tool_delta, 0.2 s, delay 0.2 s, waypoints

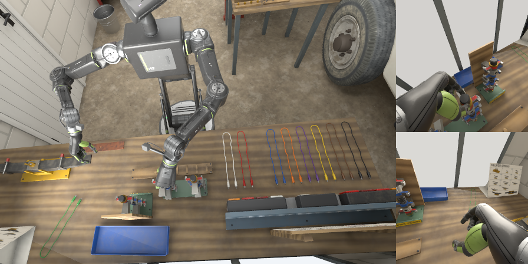R -643 959 320, 37 90 -24, -53 -1 -85, 27, tips 15 17 124, 15 76 125, 6 44 74, -10 40 66, -21 39 60. L -265 904 181, -38 93 4, 12 0 99, 12, tips 15 -27 124, 15 -64 125, 6 -45 63, -10 -43 55, -22 -42 50. Base. Camera 1167, -10 91 41, 99 11 0

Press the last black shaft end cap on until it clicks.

R500500500500500500501t500500500i501500500m500500501r500500499l501500500 L499499504500500500488t501489497i502511497m500501501r500500500l501501501 B499499500
